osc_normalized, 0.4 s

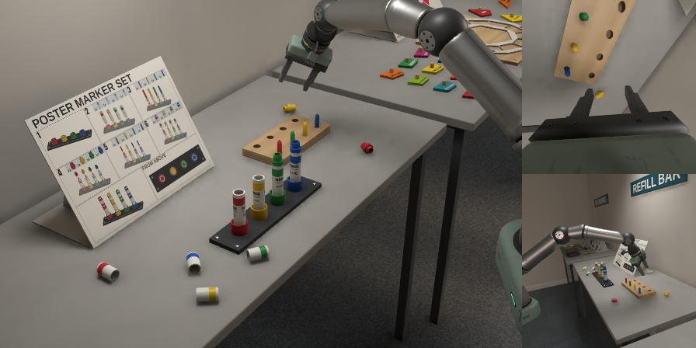R 586 -549 931, 38 -24 -89, 92 6 38, 58. Base. Camera 529 1259 1712, 7 -86 -51, -100 -7 -1

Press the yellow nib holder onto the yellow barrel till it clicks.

[0.022, -0.283, -0.172, -0.396, 0.156, 0.156, -0.05, 0.000, 0.000, 0.000]
